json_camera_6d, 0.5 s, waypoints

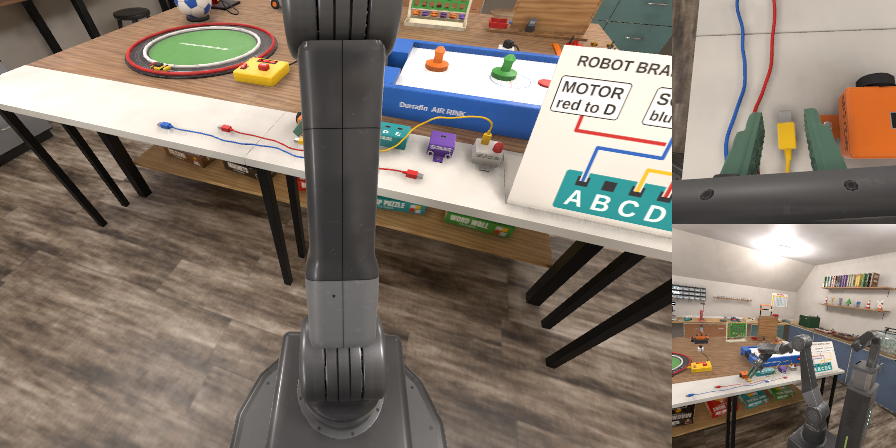R -88 -248 766, -59 40 70, 26 -72 64, 33. Base. Camera 457, 0 -66 -75
{"arm": {"position": [-0.088, -0.248, 0.766], "rotation": [-0.763, -0.562, -0.320, 0.263, -0.721, 0.641], "gripper": 0.033}, "base": [0.000, 0.000, 0.000]}

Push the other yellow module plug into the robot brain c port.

{"arm": {"position": [-0.080, -0.250, 0.762], "rotation": [-0.653, -0.623, -0.430, 0.264, -0.719, 0.643], "gripper": 0.033}, "base": [0.000, 0.000, -0.001]}
